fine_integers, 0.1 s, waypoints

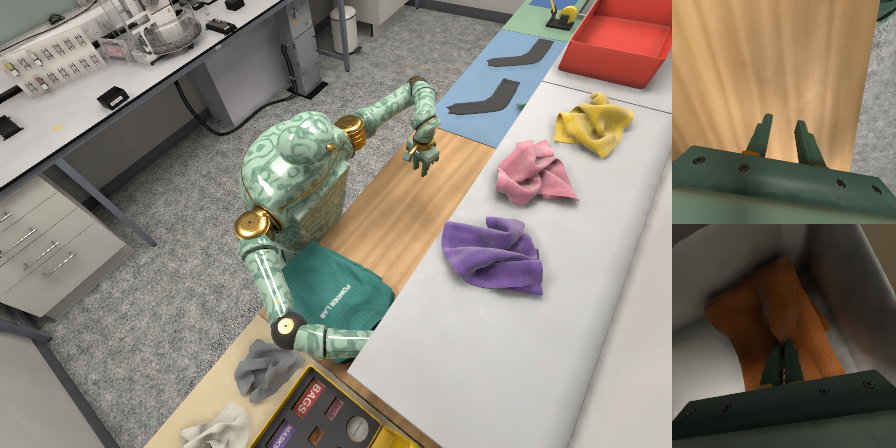R 725 -274 46, 40 -8 -91, -21 -98 -1, 4. L 362 312 150, 0 2 -100, -94 34 1, 32. Base. Camera 705 -458 1054, -42 38 -82, 79 60 -12
72497,-27392,4630,30148,-3292,6513,420,36210,31231,15011,-18017,25653,224,3202,0,0,0

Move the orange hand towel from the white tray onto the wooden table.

73470,-26288,5824,29719,-1819,8216,0,36198,31225,15015,-17902,25756,217,3202,-67,58,0
